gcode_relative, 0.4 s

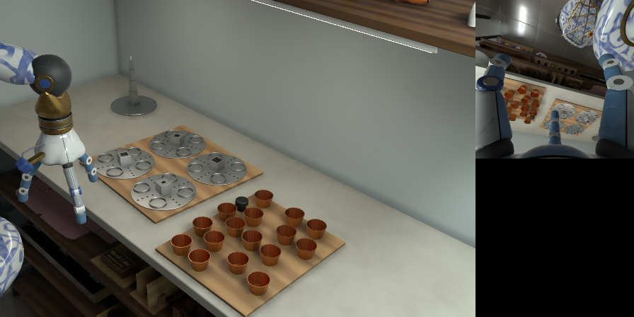R 291 -186 275, 0 0 -100, 0 100 0, 142, tips 0 -82 147, 71 41 147, -71 41 147. Base. Camera 34 -1139 917, 49 71 -50, 83 -55 4

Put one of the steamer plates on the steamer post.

M100 (base) 4.2 5.2 0.2
